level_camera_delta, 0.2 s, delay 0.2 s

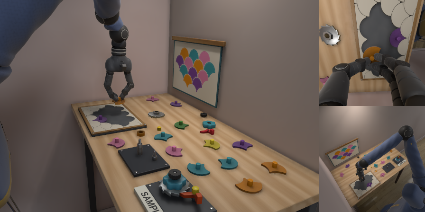R -173 304 1047, -5 100 5, -94 -3 -35, 5, tips 0 -15 176, 15 14 178, -15 11 177. Base. Camera 395, 1 32 95, 100 -2 0

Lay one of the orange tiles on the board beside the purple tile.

R412514488500437501497t500501499i500496499m500501500 B500500500
